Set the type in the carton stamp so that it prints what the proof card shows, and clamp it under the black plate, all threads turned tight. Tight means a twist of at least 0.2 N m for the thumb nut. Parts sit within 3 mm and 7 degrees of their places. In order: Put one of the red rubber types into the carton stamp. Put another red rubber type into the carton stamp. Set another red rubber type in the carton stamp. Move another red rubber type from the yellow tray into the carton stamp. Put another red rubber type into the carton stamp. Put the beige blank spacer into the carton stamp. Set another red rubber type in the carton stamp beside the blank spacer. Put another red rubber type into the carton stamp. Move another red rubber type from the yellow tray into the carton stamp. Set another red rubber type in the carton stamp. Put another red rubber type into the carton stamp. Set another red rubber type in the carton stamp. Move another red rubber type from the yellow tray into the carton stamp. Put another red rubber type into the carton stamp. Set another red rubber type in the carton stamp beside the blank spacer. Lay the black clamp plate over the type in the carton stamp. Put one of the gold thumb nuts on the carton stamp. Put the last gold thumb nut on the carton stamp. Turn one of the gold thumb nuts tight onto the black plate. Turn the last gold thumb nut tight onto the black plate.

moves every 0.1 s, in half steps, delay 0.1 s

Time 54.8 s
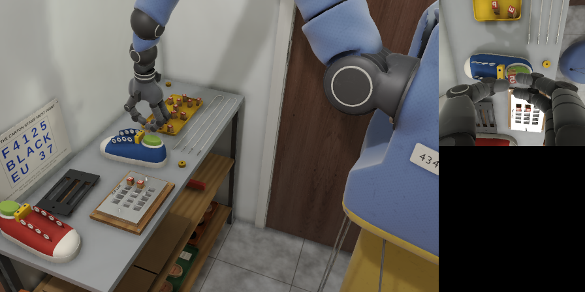C538 R444681502493599508594510468007t500484659i515515660m485513659e508499502

R472496365503400507500e464502458
R470496368501400508500m500501500e464506462
R471498376498404507500t500501499e468510474
R475500385497412508500i500498499e473524502
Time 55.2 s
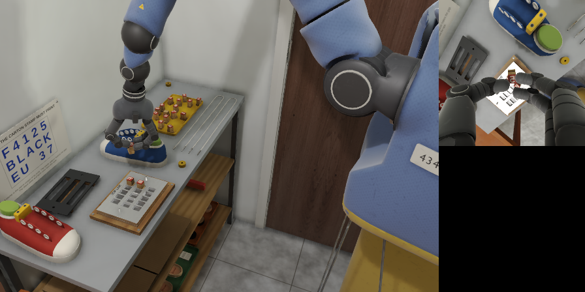C538 R437680473484599502591514540007t500484659i515515660m485513659e501497491

R477504402497424508500e476542537
R480522420496438506500e463554538
R485542439495452504500
R492560458497468503500
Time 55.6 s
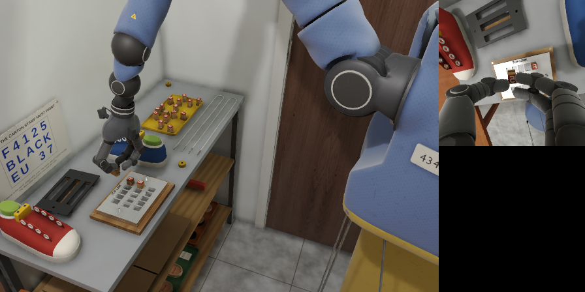C538 R431684453482598491558518580007t500484658i515515660m485513659e495503493

R496564472499480503500
R500552489t500502499
R501530497498498501500
R504512500
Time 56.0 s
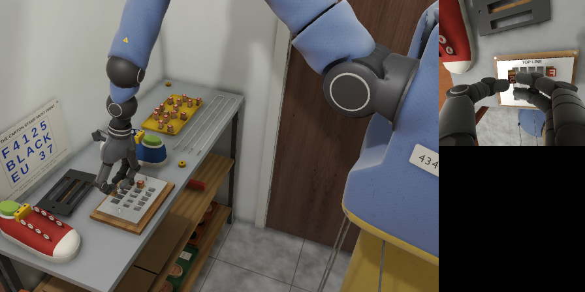C538 R430697448483598488547518586007t500484658i515515660m485513659e485514494

hold
hold
hold
hold
hold
